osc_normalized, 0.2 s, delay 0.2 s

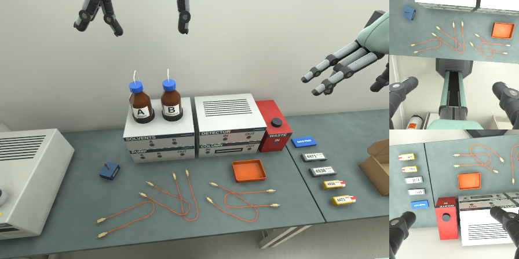R 439 -392 556, 0 0 -100, 0 100 0, 94, tips 0 -59 146, 23 103 129, 0 53 147, -23 103 129. L 484 36 681, 0 0 -100, 0 -100 0, 95, tips 0 59 146, 23 -102 130, 0 -53 147, -23 -102 130. Base. Camera 133 -10 798, 66 -6 -75, -10 -100 0

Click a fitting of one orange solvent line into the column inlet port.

[-0.005, 0.007, 0.006, 0.000, 0.000, 0.000, -0.09, 0.000, 0.031, -0.003, 0.000, 0.000, 0.000, 0.000, -0.040, -0.004, 0.000, 0.000, 0.000, -0.005, 0.007, 0.000, 0.000, 0.000, 0.000, -0.08, 0.000, -0.033, 0.003, 0.000, 0.000, 0.000, 0.000, 0.041, -0.053, 0.000, 0.000, 0.000, 0.000, 0.000, 0.000]
